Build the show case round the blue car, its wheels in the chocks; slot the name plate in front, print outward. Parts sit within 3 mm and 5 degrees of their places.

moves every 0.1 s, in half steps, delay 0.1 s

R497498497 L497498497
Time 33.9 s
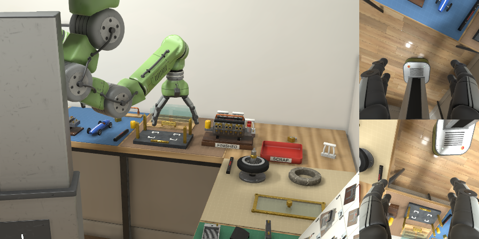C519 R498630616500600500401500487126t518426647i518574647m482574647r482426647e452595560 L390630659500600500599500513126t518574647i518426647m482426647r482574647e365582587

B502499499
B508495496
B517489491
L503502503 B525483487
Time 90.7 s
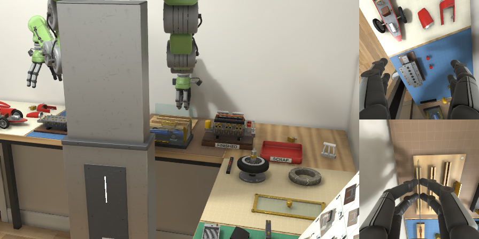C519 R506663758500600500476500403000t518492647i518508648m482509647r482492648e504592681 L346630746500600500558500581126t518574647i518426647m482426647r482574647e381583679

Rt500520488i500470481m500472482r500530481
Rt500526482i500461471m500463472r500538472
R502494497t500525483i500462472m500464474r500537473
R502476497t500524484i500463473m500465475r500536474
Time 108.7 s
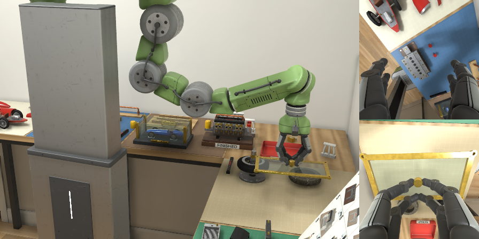C519 R589641565500600499401500516012t518484646i518512646m482504646r482493646e516598579 L355629736500600500571500570126t518574647i518426647m482426647r482574647e379584664

R489488579502460501500
R489496579500460500500
R489498579500460500500
R490498577502460501500
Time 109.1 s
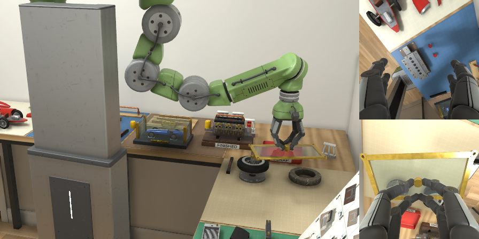C519 R587637580500600500400500492012t518484646i518512646m482504646r482493646e513596583 L355630736500600500571500570126t518574647i518426647m482426647r482574647e379584664

R490498577502460501500
R488498576500460500500
R488498576500462500500
R485498577502462501500
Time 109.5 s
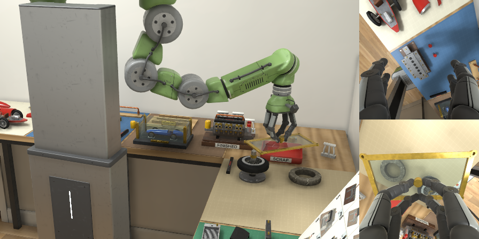C519 R585637597500600500407500463012t518484646i518512646m482504646r482493646e512595587 L355629736500600500571500570126t518574647i518426647m482426647r482574647e379584664

R483498577502460501500
R482498574502460501500
R478498573502462501500
R474498573500462500500
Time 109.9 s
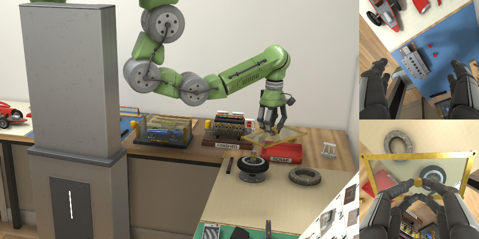C519 R582637615500600499424499436012t518484646i518512646m482504646r482493646e512594591 L355629736500600500571500570126t518574647i518426647m482426647r482574647e379584664

R468498571501460498500
R464496570503460499500
R459498566502462501500
R457498566502462501500
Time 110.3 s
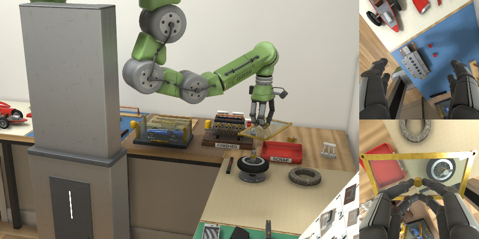C519 R576637631500600499445500416012t518484646i518512646m482504646r482493646e510594595 L355629736500600500571500570126t518574647i518426647m482426647r482574647e379584664

R454498562502460501500
R453498562500460500500
R449498560500462500500
R448498558502462501500
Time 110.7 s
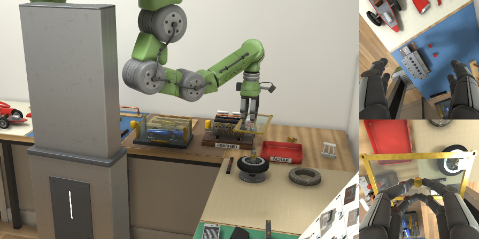C519 R567637643500600500468500405012t518484646i518512646m482504646r482493646e507593598 L355630736500600500571500570126t518574647i518426647m482426647r482574647e379584664

R444498554502460501500
R441498551502460501500
R439498551502462501500
R438498548500462500500
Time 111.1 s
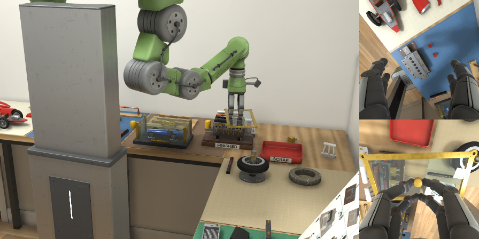C519 R554637657500600499500499400012t518484646i518512646m482504646r482493646e504593601 L355630736500600500571500570126t518574647i518426647m482426647r482574647e379584664

R435496545500462500500
R434496542502460501500
R432498537501460503500
R430500535501462503500
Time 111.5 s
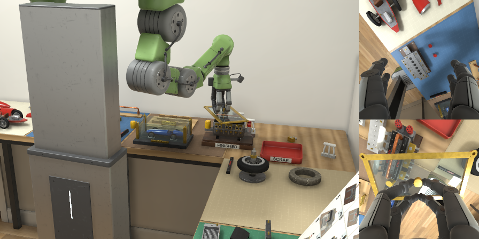C519 R541637667501600500528499404012t518484646i518512646m482504646r482493646e501592603 L355630736500600500571500570126t518574647i518426647m482426647r482574647e379584664

R429498532502462501500
R428498529502460501500
R427498527500460500500
R425498524500462500500
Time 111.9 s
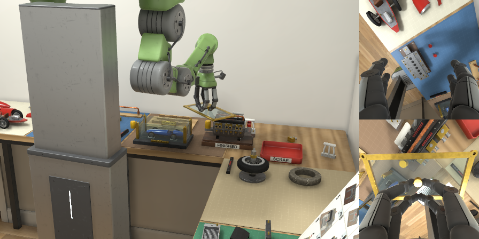C519 R526637675500600500554500416012t518484646i518512646m482504646r482493646e498592605 L355630736500600500571500570126t518574647i518426647m482426647r482574647e379584664

R425496524502462501500
R424498522501460503500
R424498522501460503500
R424498522500462500500
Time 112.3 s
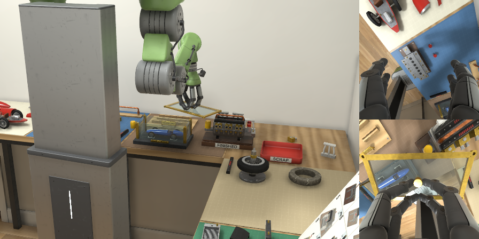C519 R509637680500600500576499435012t518484646i518512646m482504646r482493646e494591606 L355630736500600500571500570126t518574647i518426647m482426647r482574647e379584664

R423498519500462500500t500515493i500479490
R425498520501460503500
R425508520501460503500
R429520519502464501500
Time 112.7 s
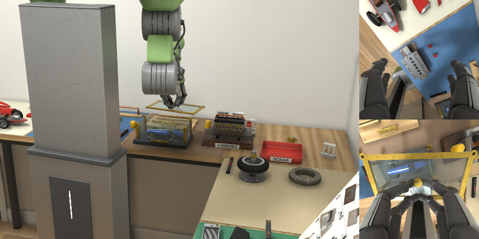C519 R495638685501600499590499456012t518484646i518513646m482504646r482493646e490590610 L355630736500600500571500570126t518574647i518426647m482426647r482574647e379584664

R454538511502476501500
R482550504
R499542497
R503526497
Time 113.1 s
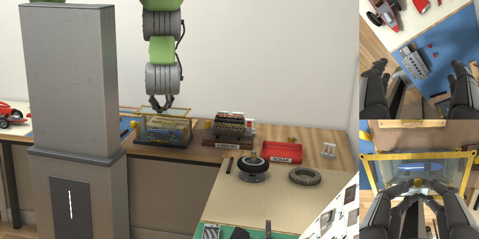C519 R483644689501600499597499477012t518485646i518513646m482504646r482493646e487593612 L355630736500600500571500570126t518574647i518426647m482426647r482574647e379584664

R503514497
R501512496
hold
R501500498
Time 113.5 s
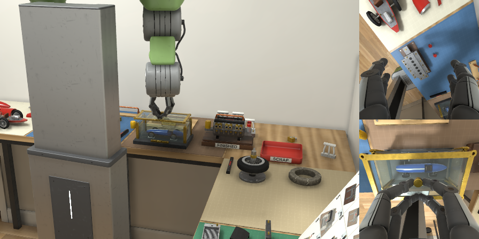C519 R483650688500600500597500476012t518485646i518513646m482504646r482493646e487596612 L355630736500600500571500570126t518574647i518426647m482426647r482574647e379584664

hold
hold
R501498496
hold
R501498496
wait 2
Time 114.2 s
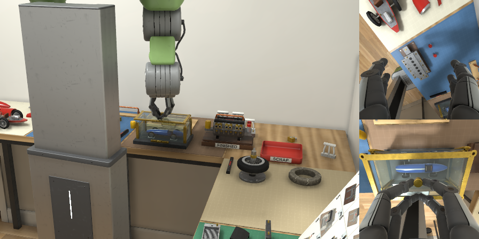C519 R483650688500600500597500476012t518485646i518513646m482504646r482493646e487596611 L355630736500600500571500570126t518574647i518426647m482426647r482574647e379584664

R501496496
hold
R501498496
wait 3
R503498499
R506500502
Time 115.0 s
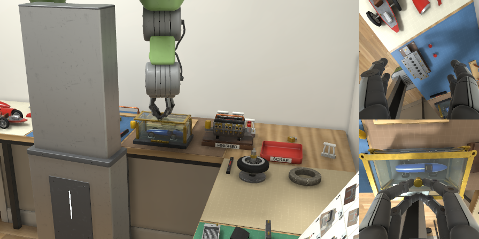C519 R483650688500600500597500476012t518485646i518513646m482504646r482493646e487596611 L355630736500600500571500570126t518574647i518426647m482426647r482574647e379584664

R507502505
R506504506
R506504506
R506502506501500503500
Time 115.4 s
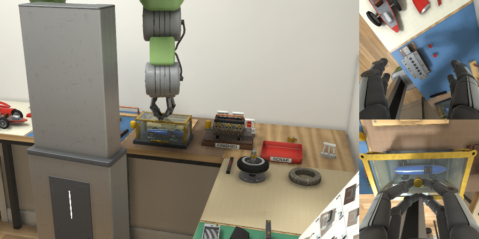C519 R484651690500600500597500476012t518485646i518513646m482504646r482493646e488596612 L355630736500600500571500570126t518574647i518426647m482426647r482574647e379584664

R505502504
R502506501
R501508498
R501508498
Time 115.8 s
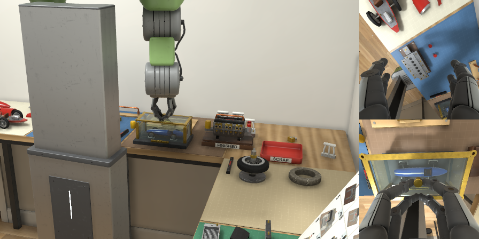C519 R484653691499600500597501476012t518485646i518513646m482504646r482493646e488596614 L355630736500600500571500570126t518574647i518426647m482426647r482574647e379584664

hold
R501502496
hold
hold
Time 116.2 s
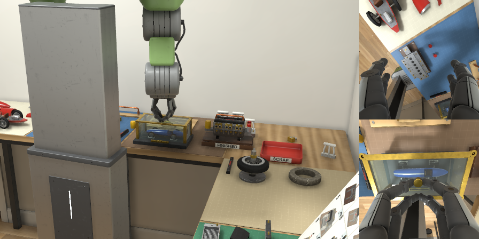C519 R484654691499600500597501476012t518485646i518513646m482504646r482493646e488597614 L355630736500600500571500570126t518574647i518426647m482426647r482574647e379584664

hold
R501502496
R501504496t500512495i500484493m500484492r500516492
R501504496t500504499i500494498m500494498r500506498
Rt500499500i500501500m500501500r500499500
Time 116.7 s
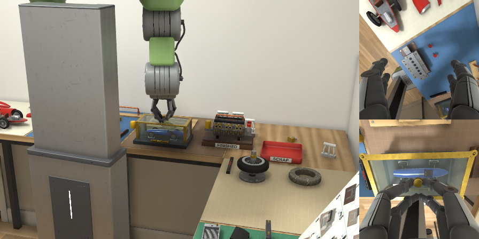C519 R484655691499600500597501476012t518484646i518513646m482504646r482493646e488597613 L355630736500600500571500570126t518574647i518426647m482426647r482574647e379584664

Rt500499500i500501500r500499500
Rt500498500i500502500m500502500r500498500
Rt500498500i500502500m500502500r500498500
Rt500494500i500506500m500507500r500493500
Rt500494500i500508500m500515500r500487500
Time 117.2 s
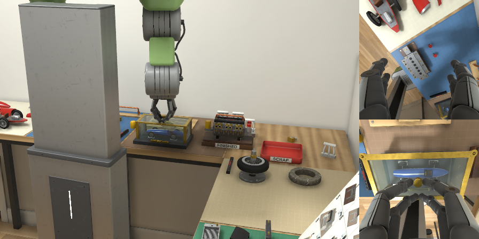C519 R484655691499600500597501476017t518481646i518515646m482506646r482491646e488597613 L355630736500600500571500570126t518574647i518426647m482426647r482574647e379584664

Rt500495500i500509501m500517500r500486500
Rt500496500i500507501m500516500r500487500
Ri500506501m500512500
Rt500501501i500502501m500503501r500498501
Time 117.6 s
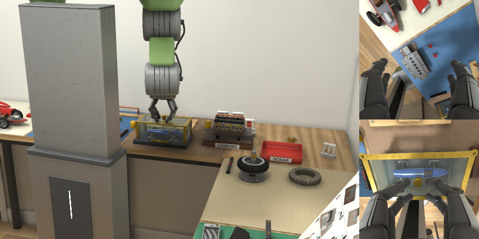C519 R484655691499600500597501476029t518475646i518521646m482521646r482478646e488597613 L355630736500600500571500570126t518574647i518426647m482426647r482574647e379584664

Rt500507499i500492498m500489498r500511498
Rt500513496i500482494m500479494r500521494
Rt500516494i500477491m500475491r500525491
Rt500512496i500484494m500482494
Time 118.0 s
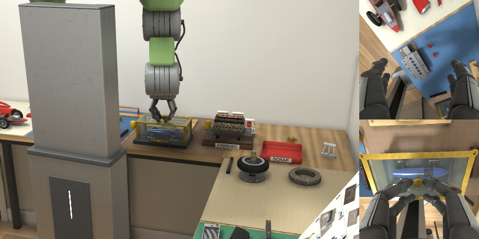C519 R484655691499600500597501476014t518483644i518513643m482512643r482488643e488597613 L355630736500600500571500570126t518574647i518426647m482426647r482574647e379584664

Rt500506499i500492498m500496500r500503500
R500496500t500500501i500500501m500506504r500493504
Rt500499501i500501502m500508504r500492504
hold
